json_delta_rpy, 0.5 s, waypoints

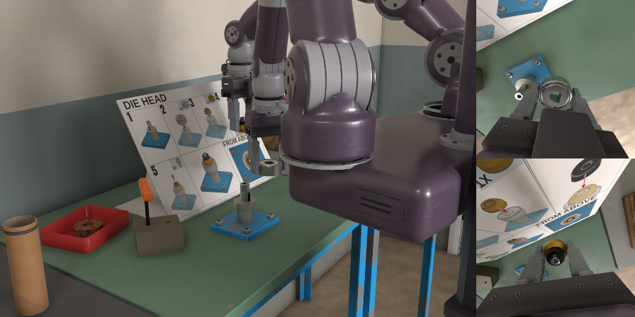R 558 -97 172, 0 0 -100, -7 -100 0, 41. L 385 -18 120, 1 -1 -100, -38 -93 1, 59. Base. Camera -374 733 456, 72 -63 -29, -66 -75 -2

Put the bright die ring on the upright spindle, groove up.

{"right": {"position": {"x": -0.2, "y": 0.7, "z": 0.8}, "grip": 0.38}, "left": {"position": {"x": -4.9, "y": 77.1, "z": 9.7}, "rotation": {"roll": 0.5, "pitch": 0.0, "yaw": -1.6}, "grip": 0.51}, "base": {"forward": 0.1, "left": 0.0, "turn_left": 0.0}}
